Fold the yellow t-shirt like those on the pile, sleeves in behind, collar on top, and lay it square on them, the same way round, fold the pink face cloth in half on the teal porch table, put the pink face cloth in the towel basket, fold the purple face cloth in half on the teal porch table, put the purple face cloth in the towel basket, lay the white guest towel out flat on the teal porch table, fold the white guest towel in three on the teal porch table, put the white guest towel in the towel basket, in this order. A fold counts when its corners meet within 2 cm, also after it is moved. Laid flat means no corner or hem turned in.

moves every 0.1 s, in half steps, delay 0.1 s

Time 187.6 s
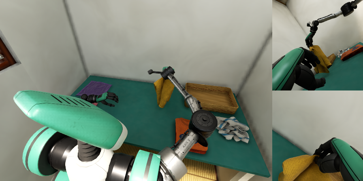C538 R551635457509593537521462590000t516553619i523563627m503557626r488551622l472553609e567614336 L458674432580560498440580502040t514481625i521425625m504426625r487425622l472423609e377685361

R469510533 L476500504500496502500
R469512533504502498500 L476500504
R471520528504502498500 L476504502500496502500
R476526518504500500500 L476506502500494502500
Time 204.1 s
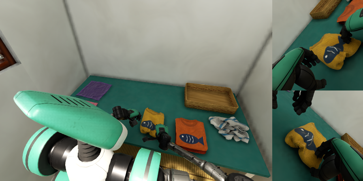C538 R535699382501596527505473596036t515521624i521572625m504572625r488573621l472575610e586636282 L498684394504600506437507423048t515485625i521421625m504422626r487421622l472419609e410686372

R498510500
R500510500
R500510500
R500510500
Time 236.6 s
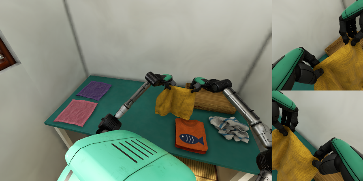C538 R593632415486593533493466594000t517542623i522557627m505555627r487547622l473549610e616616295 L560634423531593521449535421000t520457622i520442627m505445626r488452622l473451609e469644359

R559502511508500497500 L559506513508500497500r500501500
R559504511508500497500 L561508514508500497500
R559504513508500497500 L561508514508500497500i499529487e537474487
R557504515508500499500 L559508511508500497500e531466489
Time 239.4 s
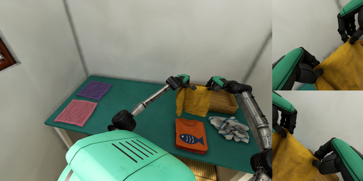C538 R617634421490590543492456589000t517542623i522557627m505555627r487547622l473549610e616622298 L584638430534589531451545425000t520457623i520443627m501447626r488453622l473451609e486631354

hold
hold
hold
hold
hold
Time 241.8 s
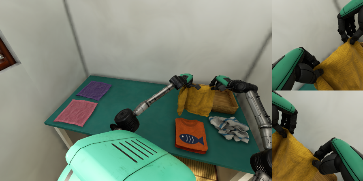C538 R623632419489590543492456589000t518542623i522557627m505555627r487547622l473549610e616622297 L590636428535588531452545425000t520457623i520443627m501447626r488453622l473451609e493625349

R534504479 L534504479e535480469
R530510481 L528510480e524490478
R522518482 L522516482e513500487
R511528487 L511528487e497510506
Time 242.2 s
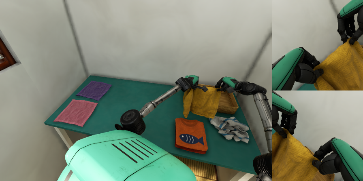C538 R630634415490590543492456589000t518542623i522557627m505555627r487547622l473549610e618624294 L597637423535588531452546425000t520457623i520443627m501447626r488453622l473451609e499622344

R503530492 L505534492e487512513
R500530496 L498534496e484512517
R498524498 L498528498e489510511
R498520498 L500522498e493506505
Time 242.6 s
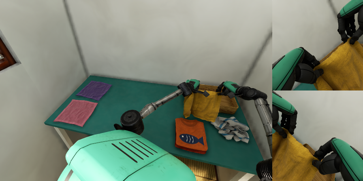C538 R632640413490590543492456589000t518542623i522557627m505555627r487547622l473549610e620626292 L598644422535588532452546425000t520457623i520443627m501447626r488453622l473451609e496625347

R498514498 L500516498e496502504
R500506498
hold
hold
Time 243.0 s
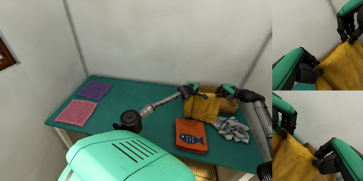C538 R631643413490590543492456589000t518542623i522557627m505555627r487547622l473549610e620627291 L598647422535588531452546425000t520457623i520443627m501447626r488453622l473451609e495625347

hold
hold
hold
L498500500
R494500501 L494500501
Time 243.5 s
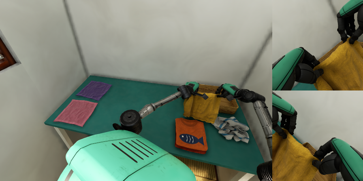C538 R631643413490590543492456589000t518542623i522557627m505555627r487547622l473549610e620627291 L598647422535588531452546425000t520457623i520443627m501447626r488453622l473451609e495625347

R488504503 L488502503
R481506506 L482504504
R477508508e500494500 L475508508
R469512509 L469510509
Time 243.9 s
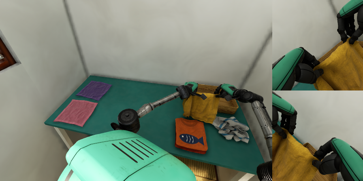C538 R629644414490590543492456589000t518542623i522557627m505555627r487547622l473549610e620627291 L596648423535588532452546425000t520457623i520443627m501447626r488453622l473451609e490626351

R467512509 L465510511
R463512507 L463508509
R464510503 L464508503
R464510495 L464508495
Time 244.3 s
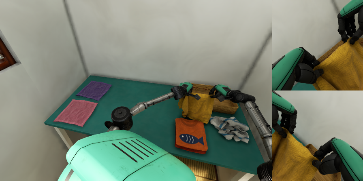C538 R620647416490590543492456589000t518542623i522557627m505555627r487547622l473549610e620627291 L587651425535588532452546425000t520457623i520443627m501447626r488453622l473451609e480627356

R467510485 L467508487500500502500
R474510474 L476508478
R483512466502502500500 L485508468
R487514463 L489510465502502500500
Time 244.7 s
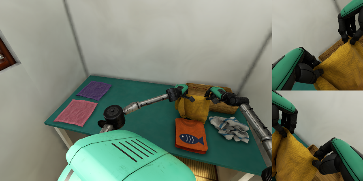C538 R615650411490589544492455589000t518542623i522557627m505555627r487547622l473549610e623628285 L582653420534588532451546425000t520457623i520443627m501447626r488453622l473451609e472629360

R489512463 L489510465e473500508
R489512463 L489510465500500498500e477500506
R489512463500498500500 L489510465e480502504
R489514463502498500500 L491512463502500500500
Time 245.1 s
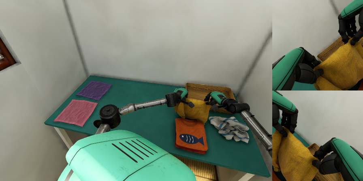C538 R613652404490589544492455589000t518542623i522557627m505555627r487547622l473549610e626628277 L580655414535588533452547426000t520457623i520443627m501447626r488453622l473451609e467629361

R491514463502500500500 L491512465
R491516463502500498500 L493514465502500500500
R491516465504500498500 L493514467504500498500
R491518465504500498500 L493516465504500498500
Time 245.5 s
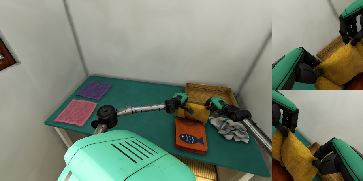C538 R611655397491588546492453588000t518542623i522557627m505555627r487547622l473549610e628629268 L578658406535587534452548427000t520457623i520443627m501447626r488453622l473451609e463631362

R493520465504500500500 L493518465504500498500
R493520467504500500500 L493518467
R493520467 L495518469504500500500e492506501
R493522467504500498500 L495520469504500498500e494506501
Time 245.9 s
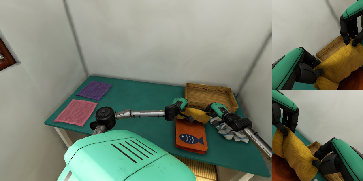C538 R610660389491587549492450586000t518542623i522557627m505555627r487547622l473549610e629631260 L577662399536586537453551428000t520457623i520443627m501447626r488453622l473451609e461634362

R493524467504500498500 L493522467504500498500
R491524469504500498500 L493524469504500498500
R493524471504500498500 L493524471506500499500
R493526471504500498500 L493524471
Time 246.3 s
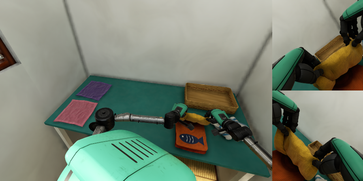C538 R608665383493585552491447585000t518542623i522557627m505555627r487547622l473549610e629632253 L576667393537584540453554430000t520457623i520443627m501447626r488453622l473451609e460637362

R493526471504500498500 L493526471504500500500
R493526471504500498500 L495526471504502498500
R493526471504500500500 L492526473504500498500
R493528471504500500500 L492526473504500498500e498508500
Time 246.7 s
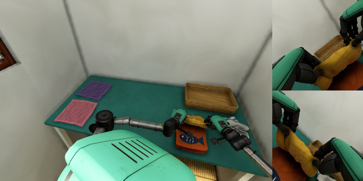C538 R607670377494583555490445583000t518542623i522557627m505555627r487547622l473549610e629633247 L574672387538582543453557432000t520457623i520443627m501447626r488453622l473451609e459641362

R492528473504500498500 L494526473e500510498
R494524477 L494522475504500500500e500514498
R496518480502500498500 L496518478e500514498
R493516483 L495516486502500500500e500510498
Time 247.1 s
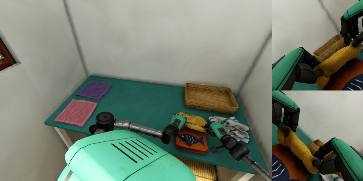C538 R606676371494582557490443581000t518542623i522557627m505555627r487547622l473549610e628634243 L573677381538581545454559434000t520457623i520443627m501447626r488453622l473451609e459644361

R495510489502500500500 L497510490e500506498
R497506494 Le500502500
hold
L500500500
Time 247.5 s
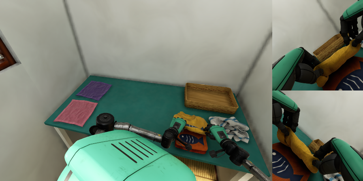C538 R605678369494581558490442581000t518542623i522557627m505555627r487547622l473549610e628634241 L573679380538580545454559434000t520457623i520443627m501447626r488453622l473451609e459645361

hold
R500498500
R502496504 L500496502
R503492510498500500500 L503492508
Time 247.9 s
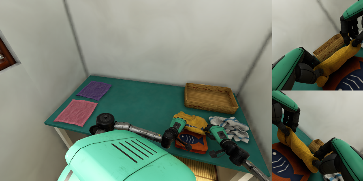C538 R605678370494581558490442581000t518542623i522557627m505555627r487547622l473549610e628634242 L573679380538580545454559434000t520457623i520443627m501447626r488453622l473451609e459645361

R506486519 L504486518498500500500
R508480527496500502500 L508480527496500500500
R511472535494500501500 L509474535494500501500
R512466541492500501500 L512470541494500501500e506474503
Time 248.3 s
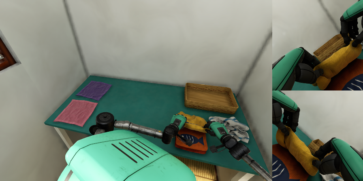C538 R607674375494583555490444583000t518542623i522557627m505555627r487547622l473549610e628634247 L574676385538582543453557432000t520457623i520443627m501447626r488453622l473451609e459643362

R514462545492500501500 L514464545494500501500
R514460545494500503500 L514464545494500501500
R514460545494500503500 L512462545494500501500
R514460545494500501500e500484548 L512462543494500501500
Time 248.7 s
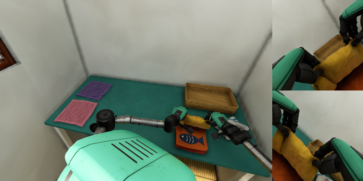C538 R610666385492586550491449586000t518542623i522557627m505555627r487547622l473549610e629632257 L577668395537584539453553430000t520457623i520443627m501447626r488453622l473451609e461637362

R514458545496500502500 L514460541494500501500
R514456543496500502500 L512460541
R514460541 L512462541496500502500
R514456543496500500500 L512460541
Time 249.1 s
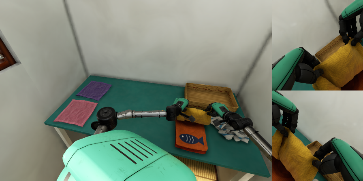C538 R613657395491588547491452587000t518542623i522557627m505555627r487547622l473549610e628630267 L580660404536586536452550428000t520457623i520443627m501447626r488453622l473451609e465632361

R514456543496500500500 L512460541496500500500
R514454543498500502500 L512460541496500500500
R514456541498500502500 L512458539498500502500
R512454541496500500500e485480551 L511456537498500502500
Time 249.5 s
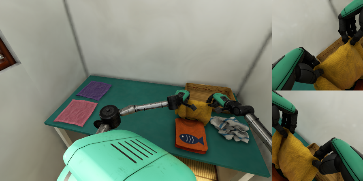C538 R616648404490589545492454589000t518542623i522557627m505555627r487547622l473549610e626627278 L583652413535588533452547426000t520457623i520443627m501447626r488453622l473451609e470628360

R512452539e482476549 L511454537e529472493
R512452539 L509456539
R511450537 L509450535500500498500
R507462531500502500500 L505464529
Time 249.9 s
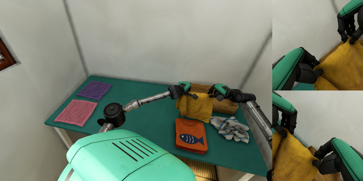C538 R618638413490590543491456589000t518542623i522557627m505555627r487547622l473549610e621623288 L585643421535588532451546426000t520457623i520443627m501447626r488453622l473451609e476623358

R504466524 L504468524
R502474518 L502476518
R501482510 L501484510
hold
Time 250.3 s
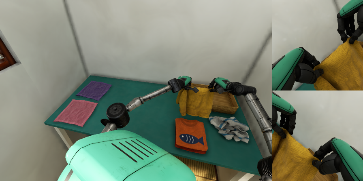C538 R619633417490590543492456589000t518542623i522557627m505555627r487547622l473549610e618621293 L585637425535588531452546425000t520457623i520443627m501447626r488453622l473451609e480621356

hold
hold
L500498500
hold
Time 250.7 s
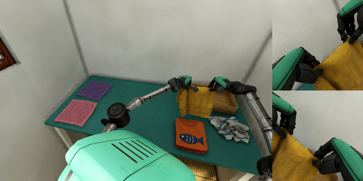C538 R619633417490590543492456589000t518542623i522557627m505555627r487547622l473549610e618621293 L586637426535588532452546426000t520457623i520443627m501447626r488453622l473451609e481621356

R500498500
hold
hold
hold
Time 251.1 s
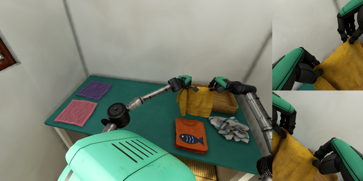C538 R619633417490590543492456589000t518542623i522557627m505555627r487547622l473549610e618621294 L586637425535588532452546426000t520457623i520443627m501447626r488453622l473451609e481621356

hold
R500506500 L498506500
R498512500 L498512500
R498520498 L498520498500500502500
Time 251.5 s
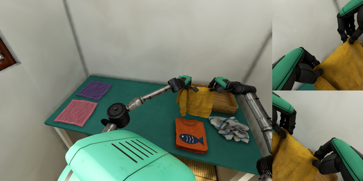C538 R619634417490590543492456589000t518542623i522557627m505555627r487547622l473549610e618622293 L585638426535588532452546426000t520457623i520443627m501447626r488453622l473451609e480622356

R496526496 L496526498
R497532494 L494534495
R495536489500498502500 L495536491
R494536481 L496532482e483508509
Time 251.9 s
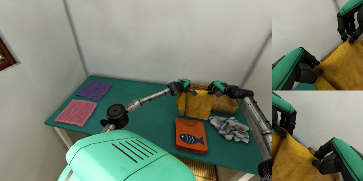C538 R618642415489590543492456589000t518542623i522557627m505555627r487547622l473549610e620625291 L585646424535588532451546426000t520457623i520443627m501447626r488453622l473451609e478625357

R492528473 L494528475
R491522467 L491520467
R491518463e516500459 L489518465
R489516463 L491516463
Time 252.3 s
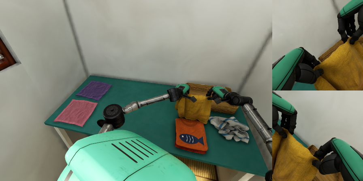C538 R616646409489589543492456589000t518542623i522557627m505555627r487547622l473549610e624626284 L583651418535588532452546426000t520457623i520443627m501447626r488453622l473451609e473627359

R489516463502500500500 L491516463502500500500
R490518461 L491516463
R491516461502500498500 L491512465502500500500
R490516461502500498500 L491512463502500500500
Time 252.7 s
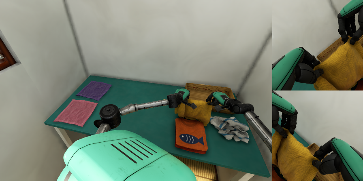C538 R615650401490589545492454589000t518542623i522557627m505555627r487547622l473549610e627627274 L581654411535588533452547426000t520457623i520443627m501447626r488453622l473451609e468628360

R488516461502500500500 L489512463502500500500
R489516463504500500500 L489514463502500498500e483504507
R489518463504498498500e504504460 L489516465504500498500e483504507
R489520465 L491518467504500498500e490508503
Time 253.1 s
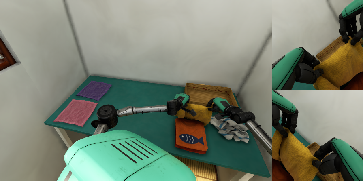C538 R612654393491588547491452587000t518542623i522557627m505555627r487547622l473549610e629629265 L579657403535587536452549427000t520457623i520443627m501447626r488453622l473451609e464630362

R489516465504500498500 L491516467504500498500
R489522465 L491520467504500500500
R489524465504500500500 L491522467504500500500
R491524467504500498500 L491522469504500498500
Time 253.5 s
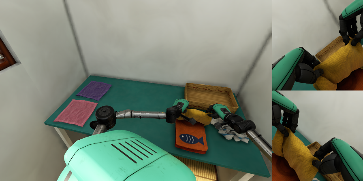C538 R610659385492586550491449585000t518542623i522557627m505555627r487547622l473549610e629630257 L577662395536585539453552429000t520457623i520443627m501447626r488453622l473451609e462633362

R491526467504500498500 L491524469504500498500
R491526469504500498500 L493524469504500498500
R491526469504500498500 L493526469504500498500e496510502
R491528469504500498500 L493526471504502498500
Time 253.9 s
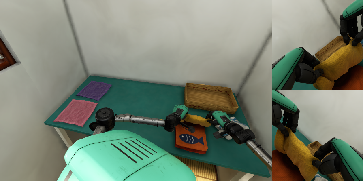C538 R609664379493585553490447584000t518542623i522557627m505555627r487547622l473549610e629632250 L576667389537583541454555431000t520457623i520443627m501447626r488453622l473451609e461636362

R493530469504500500500 L493526471504500500500
R493530471504500500500 L493526471504500500500
R493530471504500498500 L493528471504500498500
R492530473504500498500 L492528473504500498500
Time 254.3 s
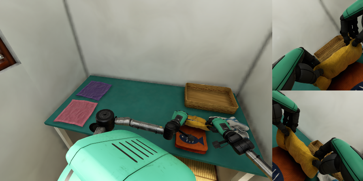C538 R607671373493583555490444582000t518542623i522557627m505555627r487547622l473549610e628633244 L574673383538582544454558433000t520457623i520443627m501447626r488453622l473451609e460640362

R492528473504500498500 L492528473504500498500
R492530473506500499500 L492530473506500499500
R492532475506500499500 L492530475506500499500e502514496
R492528477506500499500 L494530477504500498500e502512496
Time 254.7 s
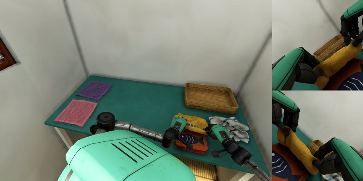C538 R606678367494581559489441580000t518542623i522557627m505555627r487547622l473549610e627633239 L573679378539579547454561435000t520457623i520443627m501447626r488453622l473451609e460644361

R492526479506500499500 L494526479504500498500
R492530479506500499500 L494530479506500499500
R494532479506500499500 L494532479506500499500
R494534479508500499500 L492534479506500499500
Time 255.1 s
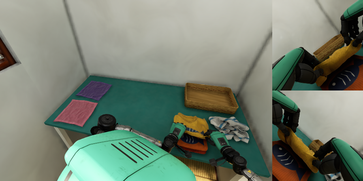C538 R604684363495579562488438578000t518542623i522557627m505555627r487547622l473549610e626635236 L572685374540577550455564437000t520457623i520443627m501447626r488453622l473451609e461648360

R494534479508500499500 L492534477508500497500
R492534479508500497500e498502496 L494534479508500497500e509518495
R492536479508500497500e502496502 L496536480508500499500
R492536481508498499500 L495534484508500499500
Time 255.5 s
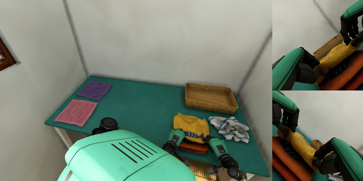C538 R603692358497575566487434574000t518542623i522557627m505555627r487547622l473549610e626636235 L570693369541573555456568441000t520457623i520442627m501447626r488453622l473451609e462652359

R495528486508498499500 L495530486506500499500
R497524488506500499500 L495524488506500499500
R499518490504500498500 L497520490506500499500
R499512494502500498500 L499514494
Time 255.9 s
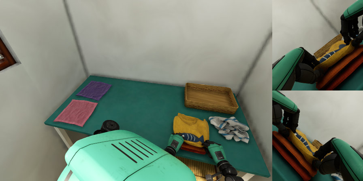C538 R603697356497571570486430570000t518542623i522557627m505555627r487547622l473549610e626636236 L570698367542570558457572445000t520457623i520442627m501447626r487453622l473451609e463656357

hold
L500502500
hold
hold
R503494506498500500500 L501494506498500500500
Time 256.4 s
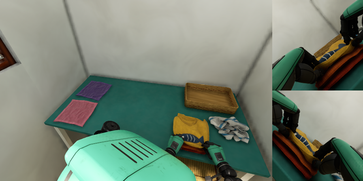C538 R602698356497571570486430570000t518542623i522557627m505555627r487547622l473549610e626636236 L570699367542569558457572445000t520457623i520442627m501447626r487452622l473451609e464657357

R505486514496500502500 L505486514494500501500
R506476523492500501500 L506476523492500501500
R507468529490502501500 L507468529492500501500e493472511
R507460535490502503500 L509462535490500503500
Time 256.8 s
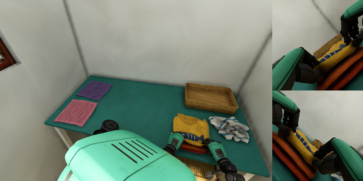C538 R604694360497575566487434574000t518542623i522557627m505555627r487547622l473549610e626636237 L571694371542573555457569442000t520457623i520442627m501447626r488453622l473451609e462653359

R509456539490500503500 L510458539488500503500
R509458537490500503500 L509460537490502503500
R507464533492500503500 L505464533492502503500
R507468529494502501500 L505468531494500501500
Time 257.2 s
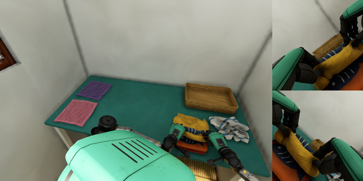C538 R605685368495579561488439578000t518542623i522557627m505555627r487547622l473549610e628634241 L573686378540578549455563437000t520457623i520442627m501447626r488453622l473451609e460647361

R505468531494502501500 L507468531494500501500e502474504
R507466531492500501500 L507468531494500501500e499470506
R507464535492500501500 L507462535494500501500
R507460539492500503500 L507462539492500503500
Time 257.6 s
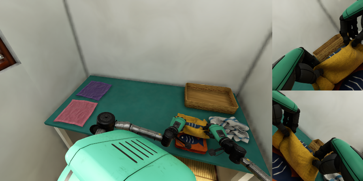C538 R607677376494582557490443582000t518542623i522557627m505555627r487547622l473549610e629631247 L574679386539581544454559433000t520457623i520442627m501447626r488453622l473451609e460642362

R508456541492500503500e502470540 L506456543492500503500
R508454543492500501500e500472542 L506456543492500501500
R508458543492500503500e500472544 L506456543492500501500
R508454543492500503500e498474544 L506456543492500503500
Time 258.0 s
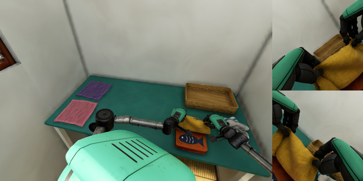C538 R608668384493585552491447584000t518542623i522557627m505555627r487547622l473549610e629625257 L575671394537584539453554430000t520457623i520442627m501447626r488453622l473451609e460636362

R508454543492500503500e498480544 L506456541494500503500
R506456545494500501500e498486544 L506458541496500502500
R506456545496500502500e496488544 L506456543496500500500
R506454543496500502500 L506456541496500500500
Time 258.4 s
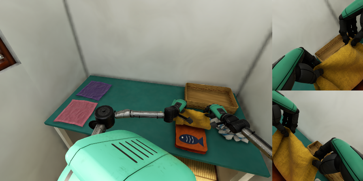C538 R609659393491587548491452587000t518542623i522557627m505555627r487547622l473549610e628621266 L577662403536586536452550428000t520457623i520442627m501447626r488453622l473451609e462630362

R508452543496500502500 L504456541496500502500
R508454545496500502500 L504458541496500502500
R508454545496500502500 L506458541496500502500
R506454543496500500500 L506458541496500502500
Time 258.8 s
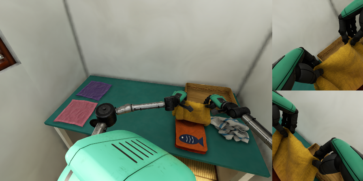C538 R611649403490589545492455589000t518542623i522557627m505555627r487547622l473549610e625618276 L578653412535588532451547426000t520457623i520442627m501447626r488453622l473451609e465626361

R506452541 L504454541
R506452541 L505454539
R507454537 L505456537e521476490
R505458533 L505462531
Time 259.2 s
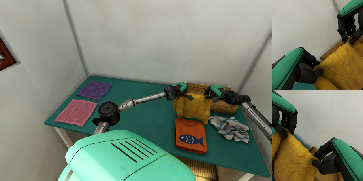C538 R612639412490590543492456589000t518542623i522557627m505555627r487547622l473549610e621615285 L579644421535588531451545426000t520457623i520442627m501447626r488453622l473451609e470622360

R504464524 L502468524
R502476518 L502476518
R503484512 L501482512
R502492504
